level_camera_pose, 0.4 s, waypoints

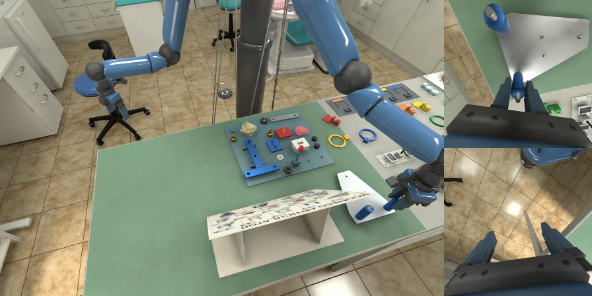R -524 695 778, 0 100 0, 85 0 -53, 94. L 543 689 302, 0 100 0, 17 0 98, 30. Base. Camera 761, -3 79 62, 100 4 0
R369674445500600500585500447094 L636672326500600500517500598030 B500500500

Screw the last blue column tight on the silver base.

R369674444 L636672326500600500430500572030
